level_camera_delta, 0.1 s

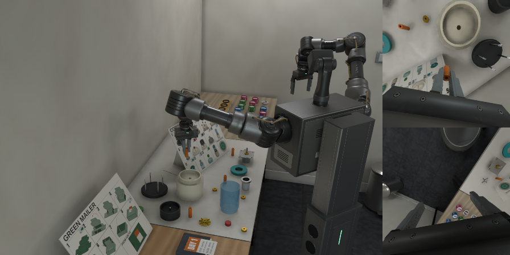R 631 710 2066, 0 100 0, -89 0 -45, 110. L -24 904 1701, 1 100 1, -96 1 -27, 14. Base. Camera 1092, 0 42 91, 100 0 0

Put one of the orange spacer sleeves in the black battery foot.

R501500501 L443511464500500501487 B500500500
